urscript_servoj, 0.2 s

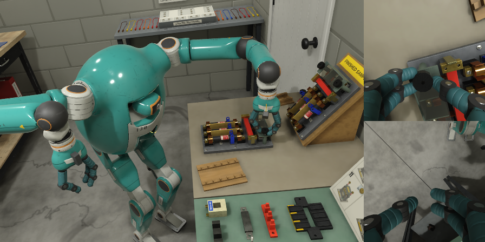R joints 105 121 -65 126 116 -95 -60, 331 -405 173, 0 0 -100, -5 100 0, 17, tips 0 -17 145, 12 16 146, -12 16 147. L joints 101 59 -62 88 91 -97 75, 564 193 76, 0 0 -100, -91 -41 0, 17, tips 0 17 145, 12 -18 146, -12 -16 146. Torso joints 409. Base. Camera 964 -596 772, -59 56 -59, 74 66 -11
servoj([1.8365, 2.1117, -1.1404, 2.1905, 2.0186, -1.6604, -1.0549]) # right
rq_move(221) # right
set_thumb([0.000, -0.017, 0.145]) # right
set_index([0.012, 0.016, 0.146]) # right
set_middle([-0.012, 0.016, 0.147]) # right
servoj([1.7681, 1.0338, -1.0872, 1.5294, 1.5852, -1.6969, 1.3175]) # left
rq_move(221) # left
set_thumb([0.000, 0.017, 0.145]) # left
set_index([0.012, -0.018, 0.146]) # left
set_middle([-0.012, -0.016, 0.146]) # left
set_torso([0.409])
set_base([0.000, 0.000, 0.0000])

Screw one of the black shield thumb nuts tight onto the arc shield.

servoj([1.8367, 2.1122, -1.1402, 2.1919, 2.0188, -1.6604, -1.0541]) # right
rq_move(222) # right
servoj([1.7568, 1.0347, -1.0707, 1.5351, 1.5786, -1.7089, 0.7905]) # left
rq_move(250) # left
set_thumb([0.000, 0.005, 0.140]) # left
set_index([0.012, -0.006, 0.142]) # left
set_middle([-0.012, -0.008, 0.143]) # left
set_base([0.000, 0.000, 0.0001])
